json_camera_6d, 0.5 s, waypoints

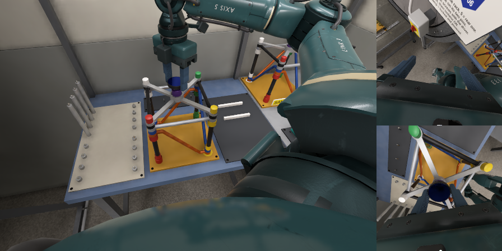R -35 -126 509, 0 67 74, 74 50 -45, 51. L -292 196 -134, -35 26 90, 68 -60 43, 110. Base. Head -42 48. Camera 556, 0 -67 -74
{"right": {"position": [-0.035, -0.126, 0.509], "rotation": [0.673, -0.547, 0.498, 0.740, 0.501, -0.449], "gripper": 0.051}, "left": {"position": [-0.292, 0.196, -0.134], "rotation": [-0.651, -0.758, -0.033, 0.676, -0.599, 0.430], "gripper": 0.110}, "base": [0.000, 0.000, 0.000], "head": [-0.733, 0.838]}

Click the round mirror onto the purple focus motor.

{"right": {"position": [-0.035, -0.118, 0.518], "rotation": [0.670, -0.550, 0.498, 0.743, 0.501, -0.445], "gripper": 0.041}, "left": {"position": [-0.291, 0.196, -0.135], "rotation": [-0.651, -0.758, -0.033, 0.676, -0.599, 0.430], "gripper": 0.110}, "base": [0.000, 0.000, 0.000], "head": [-0.730, 0.838]}
